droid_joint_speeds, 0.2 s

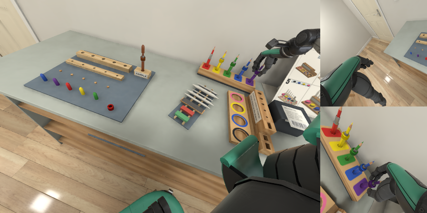R joints 111 111 -91 80 76 -60 2, 339 -768 914, -9 -12 -99, 83 -56 0, 23, tips 15 28 124, 24 66 126, 7 66 126, -10 40 59, -22 40 53. L joints 147 49 -79 82 84 -114 45, 484 288 1290, 0 0 -100, -95 -30 0, 96, tips 15 12 123, 21 -106 124, 4 -106 125, -13 -107 122, -28 -104 102. Torso joints 174. Base. Head -32 39. Camera 163 -46 1213, 51 -42 -76, -52 -84 11

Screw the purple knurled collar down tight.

[0.30, -0.17, -0.12, -0.78, 1.43, -0.25, -2.69, 0.75, 0.000, 0.000, 0.000, 0.000, 0.000, 0.000, 0.000, 0.000, 0.000, 0.000, 0.000, 0.000, 0.002, -0.007, 0.023, 0.01, 0.00, 0.00, 0.00, 0.00, 0.00, 0.00, 0.00, 0.000, 0.000, 0.000, 0.000, 0.000, 0.000, 0.000, 0.000, 0.000, 0.000, 0.000, 0.000, 0.000, 0.000, 0.000, -0.002, 0.000, 0.000, 0.00, 0.00, 0.00]
